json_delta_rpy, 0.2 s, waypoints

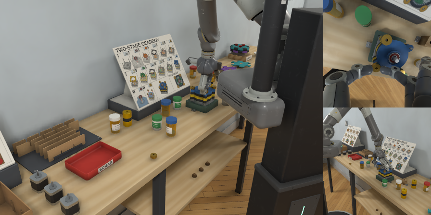R 501 21 109, 8 -7 -99, 73 -68 11, 17, tips 0 -23 158, 30 118 163, 0 17 160, -30 118 162. Base. Camera -662 644 647, 85 -29 -44, -32 -95 1

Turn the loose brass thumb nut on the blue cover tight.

{"arm": {"position": {"x": -0.4, "y": -0.9, "z": -1.1}, "rotation": {"roll": 0.0, "pitch": 0.0, "yaw": -11.9}, "grip": 0.02, "thumb": {"thumb_x": 0.0, "thumb_y": 5.9, "thumb_z": -3.0}, "index": {"index_x": 0.0, "index_y": -0.2, "index_z": -0.7}, "middle": {"middle_x": 0.0, "middle_y": -7.6, "middle_z": -3.6}, "ring": {"ring_x": 0.0, "ring_y": -2.5, "ring_z": 2.6}}}
